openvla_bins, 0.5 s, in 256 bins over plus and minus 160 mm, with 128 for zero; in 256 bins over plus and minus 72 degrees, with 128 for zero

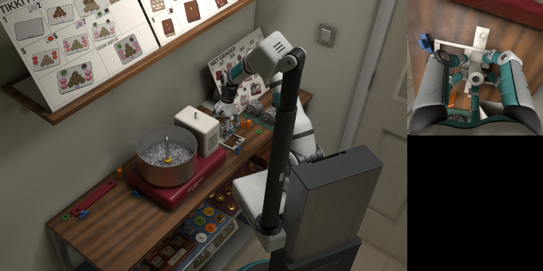R 84 -28 2079, -12 83 55, -20 -56 80, 56, tips 0 -36 147, 34 -11 147, 21 29 147, -21 29 146, -34 -11 146. Base. Camera 2286, 0 -74 -68

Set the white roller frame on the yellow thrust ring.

128 128 128 128 128 128 37 128 143 128 115 133 128 120 116 128 136 118 129 141 133 129 128 128 128
